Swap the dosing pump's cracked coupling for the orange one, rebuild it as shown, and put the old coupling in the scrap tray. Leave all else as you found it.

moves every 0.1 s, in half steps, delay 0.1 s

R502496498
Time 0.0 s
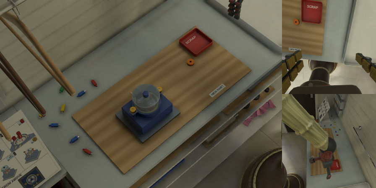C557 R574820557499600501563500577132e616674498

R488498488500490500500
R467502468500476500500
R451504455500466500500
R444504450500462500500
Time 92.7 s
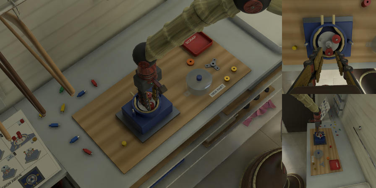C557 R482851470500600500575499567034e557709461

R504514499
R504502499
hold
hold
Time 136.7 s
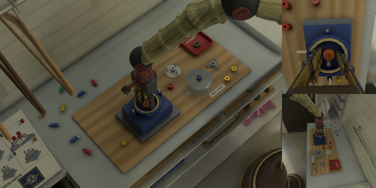C557 R477861475499600500566500425040e552718465

R504438499
R502410502500498500500
R507408507500494500500
R517430532500482500500
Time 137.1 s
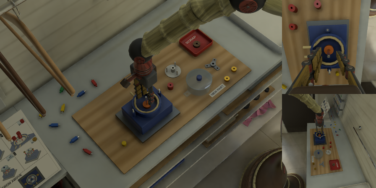C557 R478848475499600500567501425038e556711464

R531466558500470498500
R539496573500466498500
R539510575500464498500
R539518573500464500500
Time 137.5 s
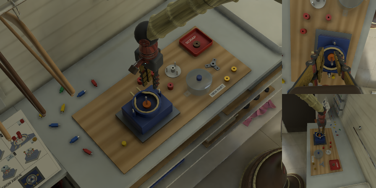C557 R484843487499600500581500441027e561704469

R539520571500464500500
R539522569500464500500
R537526571502462500500
R537530571502462500500
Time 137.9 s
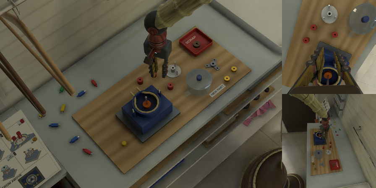C557 R491848502499600499594500465027e563705478

R538534567500464500500
R536536565500464500500
R536538565500464500500
R533542562500464502500
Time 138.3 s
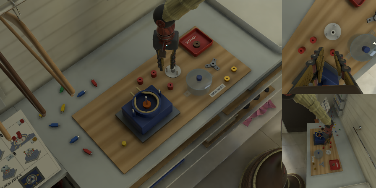C557 R499857517500600499600500492027e564709487

R531546556502466502500
R524546539502472500500
R514536524502478500500
R508520511500488500500
